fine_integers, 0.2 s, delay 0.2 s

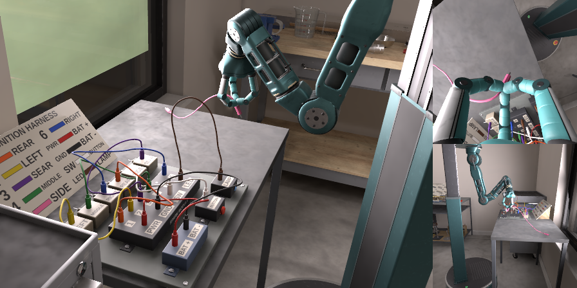R 313 -196 954, -8 -4 -100, -11 99 -3, 0, tips 0 -10 137, 4 2 136, -9 5 137. Base. Camera 494 888 1397, -11 -88 -46, -99 9 6
31308,-19620,95387,1628,-30572,577,46,0,-1023,13690,405,234,13564,-926,535,13699,0,0,0

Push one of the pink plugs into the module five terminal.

40084,-10604,97366,2802,-32499,2029,0,0,176,12772,-982,-559,12254,663,-359,12366,4,0,3
